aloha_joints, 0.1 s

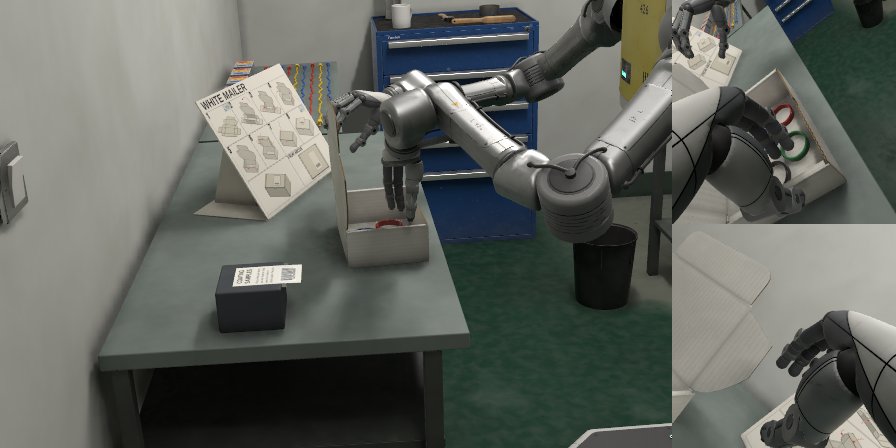R joints 13 56 -27 111 31 -9 23, 670 -279 1044, 61 38 -69, 57 39 72, 60, tips 12 13 134, 25 89 136, 7 89 135, -12 90 131. L joints 46 40 -43 113 77 -73 -21, 571 63 993, 0 0 -100, -6 100 0, 41, tips 14 -22 134, 25 -79 135, 6 -79 135, -12 -80 131. Torso joints 815. Base. Camera 733 1680 1580, -1 -94 -35, -100 4 -6
[0.797, 0.699, -0.759, 1.965, 1.345, -1.278, -0.358, 0.40, 0.014, -0.022, 0.134, 0.025, -0.079, 0.135, 0.006, -0.079, 0.135, -0.012, -0.080, 0.131, 0.235, 0.970, -0.480, 1.946, 0.546, -0.165, 0.393, 0.57, 0.012, 0.013, 0.134, 0.025, 0.089, 0.136, 0.007, 0.089, 0.135, -0.012, 0.090, 0.131, 0.815, 0.000, 0.000, 0.000]

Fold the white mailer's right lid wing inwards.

[0.791, 0.690, -0.770, 1.952, 1.338, -1.270, -0.375, 0.40, 0.014, -0.022, 0.134, 0.025, -0.080, 0.135, 0.006, -0.079, 0.135, -0.012, -0.080, 0.131, 0.214, 0.764, -0.424, 1.812, 0.453, -0.103, 0.323, 0.58, 0.012, 0.013, 0.134, 0.025, 0.089, 0.136, 0.007, 0.089, 0.135, -0.012, 0.090, 0.131, 0.815, 0.000, 0.000, 0.000]
